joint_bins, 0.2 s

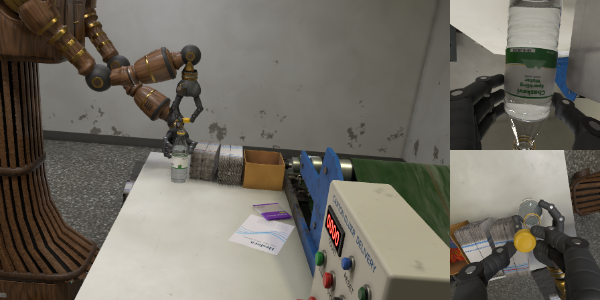R joints 34 -13 79 -12 -113 -164, 617 -136 256, 0 -1 -100, -97 23 0, 23, tips 0 -20 145, 23 17 147, 0 21 147, -23 78 145. L joints 34 -14 23 78 -62 151, 594 -151 126, 17 -96 -23, 98 17 0, 60, tips 0 44 145, 23 -36 147, 0 -33 147, -23 -31 147. Torso joints 898. Camera 728 -1691 662, 3 95 -32, 100 0 8

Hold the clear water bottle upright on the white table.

128 128 128 128 128 128 17 128 128 128 128 128 128 128 128 128 128 128 128 128 128 128 128 128 128 120 128 128 128 128 128 128 128 128 128 128 130 128 128
